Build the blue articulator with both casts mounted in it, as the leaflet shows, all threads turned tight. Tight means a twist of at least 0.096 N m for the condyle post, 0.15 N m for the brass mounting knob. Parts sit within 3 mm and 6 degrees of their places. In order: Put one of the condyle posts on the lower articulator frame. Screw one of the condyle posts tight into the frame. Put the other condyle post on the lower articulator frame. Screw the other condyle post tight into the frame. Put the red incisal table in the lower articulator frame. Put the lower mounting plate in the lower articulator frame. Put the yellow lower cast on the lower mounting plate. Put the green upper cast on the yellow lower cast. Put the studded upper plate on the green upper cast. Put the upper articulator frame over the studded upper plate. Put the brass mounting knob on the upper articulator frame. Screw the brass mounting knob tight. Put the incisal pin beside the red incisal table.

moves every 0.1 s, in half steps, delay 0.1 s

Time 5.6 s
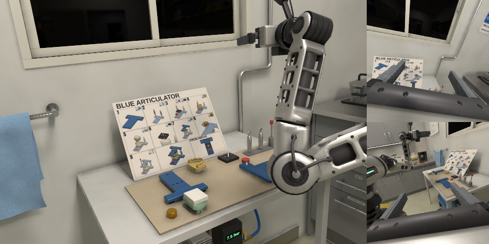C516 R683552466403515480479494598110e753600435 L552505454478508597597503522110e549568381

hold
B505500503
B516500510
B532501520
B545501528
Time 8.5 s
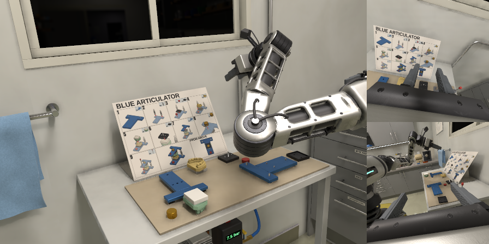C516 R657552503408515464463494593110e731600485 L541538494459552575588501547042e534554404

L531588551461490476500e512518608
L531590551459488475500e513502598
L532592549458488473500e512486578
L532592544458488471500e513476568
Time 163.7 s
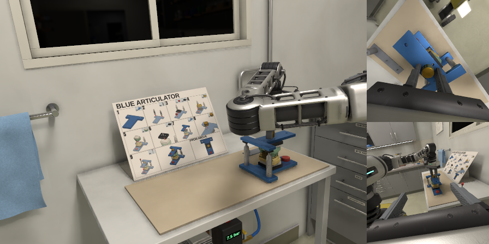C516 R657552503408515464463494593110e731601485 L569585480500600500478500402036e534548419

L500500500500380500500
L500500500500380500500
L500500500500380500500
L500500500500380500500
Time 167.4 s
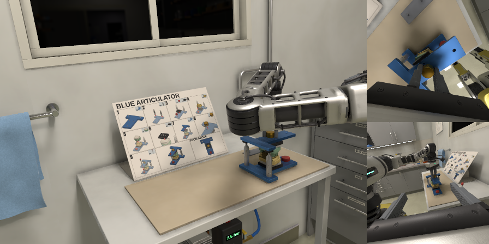C516 R657552503408515464463494593110e731601486 L569586480500600500586500449027e534548419

L500500500500616500500
L500500500500618500500
L500500500500618500500
L500500500502618499500e499496494
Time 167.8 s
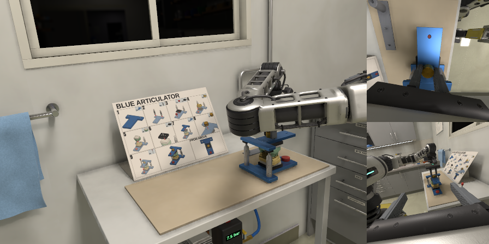C516 R657552503408515464463494593110e731601486 L569586480500600500506500400027e534549420

L500500500502618499500
L500500500500618500500
L500500500500618500500
L500500500500618500500
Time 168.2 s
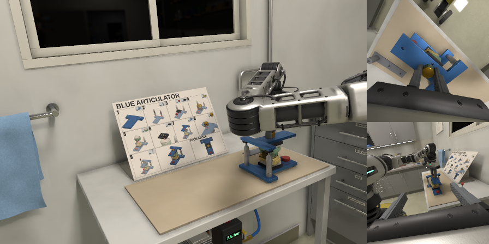C516 R657552503408515464463494593110e731600485 L569586480500600500435500424027e534548419

L500500500500618500500
L500500500500618500500
L500500500500612500500
L500500500500584500500
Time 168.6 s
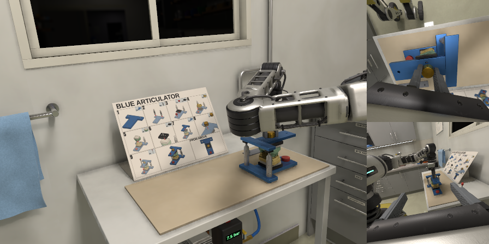C516 R657552503408515464463494593110e731600485 L569586480500600500400500510027e534549419

L500500500500554500510
L500500500500526500509
hold
hold
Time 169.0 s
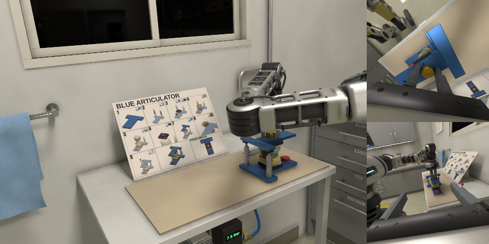C516 R657552503408515464463494593110e731600485 L569586480500600501406500534036e534549419

L500500500500492500500e498494497
L500500500500450500500e498494497
L500500500500406500500
L500500500499384498500
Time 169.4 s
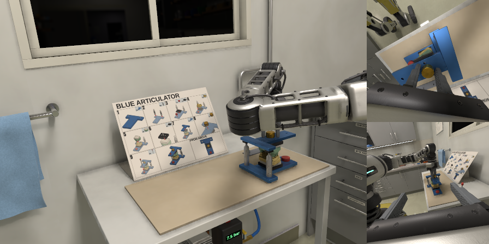C516 R657552503408515464463494593110e731600485 L569586480500600500400500500036e534548419

L500500500499380498500
L500500500500378500500
L500500500500380500500
L500500500500380500500e498498497
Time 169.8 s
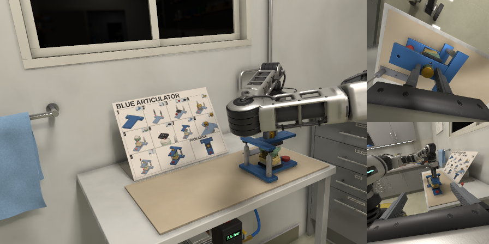C516 R657552503408515464463494593110e731600485 L569586480500600500437500422036e534549419

L500500500500380500500
L500500500500378500500
L500500500500378500500
L500500500500380500500
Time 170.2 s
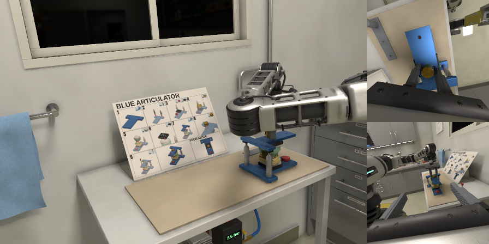C516 R657552503408515464463494593110e731600485 L569586480500600500522500402036e534548419

L500500500500380500500e499498498
L500500500500380500500
L500500500500380500500
L500500500500380500500
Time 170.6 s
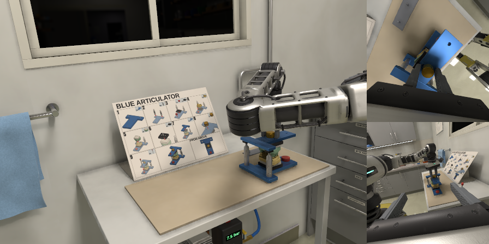C516 R657552503408515464463494593110e731600485 L569586480500600500584500446036e534548419

L500500500500380500500
L500500500500380500500e499496498
L500500500500378500500
L500500500500378500500
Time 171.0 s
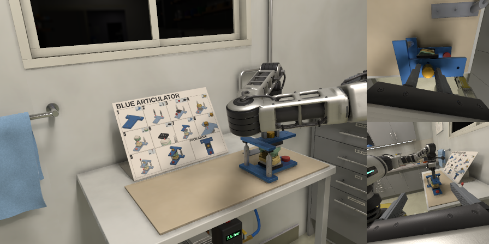C516 R657552503408515464463494593110e731600485 L569586480500600500595500531036e534548419

L500500500500380500500
L501500502500380500500
L501500502500380500500
L500500500500380500500e499498498
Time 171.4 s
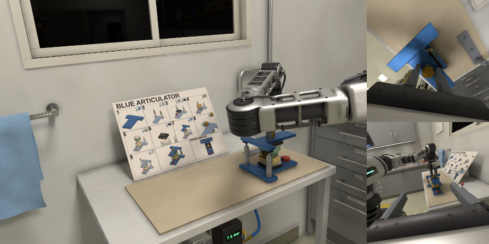C516 R657552503408515464463494593110e731600485 L569586480500600501525499597036e534549419

L499500498500380500500
L500500500500378500500
L500500500499386498464
L500500500499430498500
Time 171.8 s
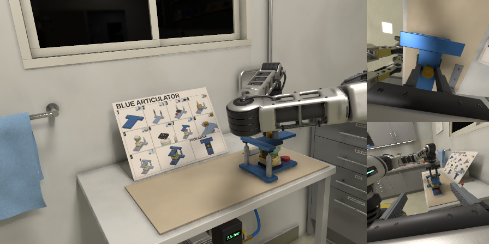C516 R657552503408515464463494593110e731600485 L569586480500600501441500581031e534549419

L500500500500474500500
hold
hold
hold
L500500500500550500500
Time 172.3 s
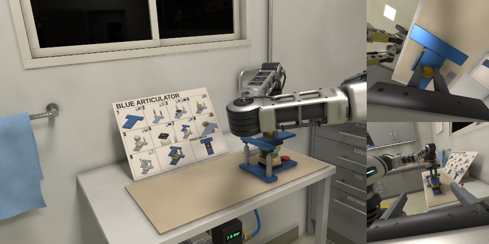C516 R657552503408515464463494593110e731600485 L569586480500600501432500574027e534549419

L500500500500598500500
L500500500498616501500e499494503
L500500500500616500500
L500500500500618500500
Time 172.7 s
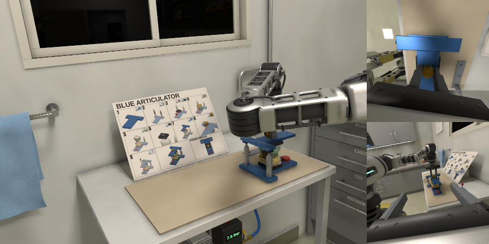C516 R657552503408515464463494593110e731601485 L569586480500600500493500600027e534548419

L500500500500618500500
L500500500500618500500
L500500500500618500500
L500500500501618502500
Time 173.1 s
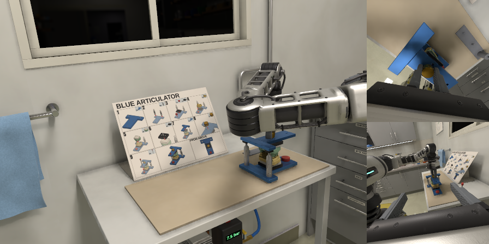C516 R657552503408515464463494593110e731601485 L569586480501600500564500577027e534548419

L500500500501618502500
L500500500500618500500e499494498
L498502501500618500500
L498502501500618500500
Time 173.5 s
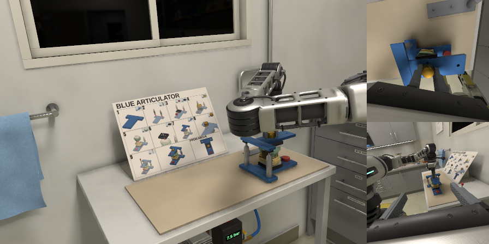C516 R657552503408515464463494593110e731600485 L569586480500600500599500490027e534548419

L500500500500616500500
L500500500500616500500
L500502500502618499500
L500502500502618499500
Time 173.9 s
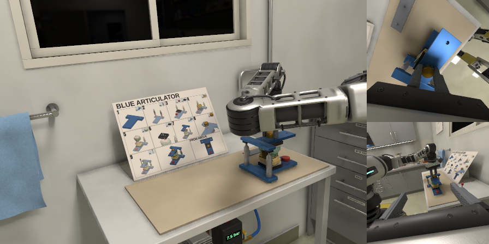C516 R657552503408515464463494593110e731601485 L569586480500600500557500418027e534548419

L500502500500618500500
L500502500500618500500
L500502500500618500500e499494498
L500502500500618500500
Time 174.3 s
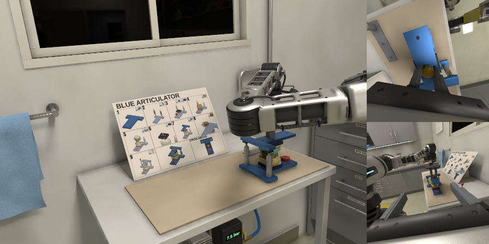C516 R657552503408515464463494593110e731600485 L569586480500600500473500404027e534548419

L500502500500618500500
L500502500500618500500
L500502500500618500500
L500502500500618500500
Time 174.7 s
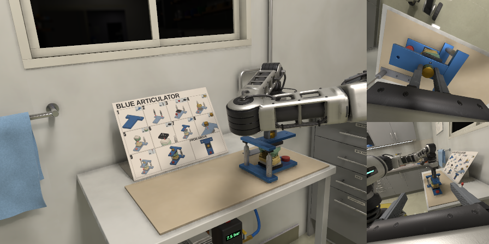C516 R657552503408515464463494593110e731600485 L569586480500600500409500458027e534548419

L500502500500612500500
L500502500500586500500
L500502500500554500510
L500502500500524500509
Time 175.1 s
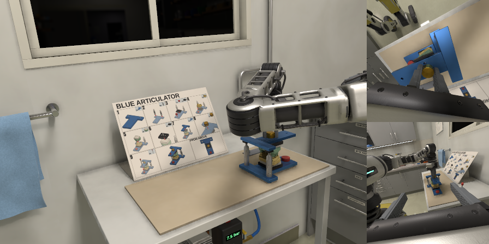C516 R657552503408515464463494593110e731600485 L569586480500600500404500528028e534548419

L500500500
L500498500500500500500
L500498500500492500500
L500500500500450500500
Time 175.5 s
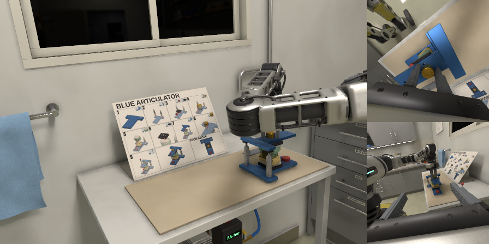C516 R657552503408515464463494593110e731600485 L569586480500600500406500534036e534548419

L500500500500406500500e498496497
L500500500500384500500
L500500500500380500500
L500500500500380500500
